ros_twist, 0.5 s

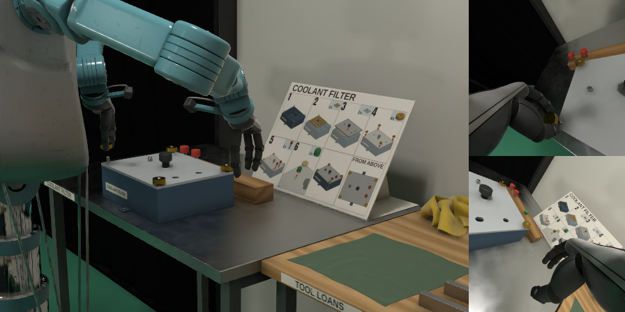R 416 -284 146, 0 0 -100, 91 41 0, 49, tips 16 15 124, 23 79 125, 6 79 125. L 301 125 142, 0 0 -100, -56 -83 0, 22, tips 15 -28 124, 24 -63 126, 6 -65 125. Base. Camera -445 -1349 511, 60 76 -24, 79 -62 0

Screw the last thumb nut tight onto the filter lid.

right_twist: {linear: {x: 0.000, y: 0.000, z: 0.000}, angular: {x: 0.00, y: 0.00, z: 0.00}}
right_gripper: {position: 0.048}
right_thumb: {thumb_x: 0.000, thumb_y: 0.000, thumb_z: 0.000}
right_index: {index_x: 0.000, index_y: 0.000, index_z: 0.000}
right_middle: {middle_x: 0.000, middle_y: 0.000, middle_z: 0.000}
left_twist: {linear: {x: 0.004, y: 0.001, z: -0.013}, angular: {x: 0.00, y: 0.00, z: 0.00}}
left_gripper: {position: 0.007}
left_thumb: {thumb_x: -0.001, thumb_y: 0.005, thumb_z: 0.002}
left_index: {index_x: 0.000, index_y: -0.002, index_z: 0.001}
left_middle: {middle_x: 0.000, middle_y: -0.004, middle_z: 0.001}
cmd_vel: {linear: {x: 0.000, y: 0.000}, angular: {z: 0.000}}
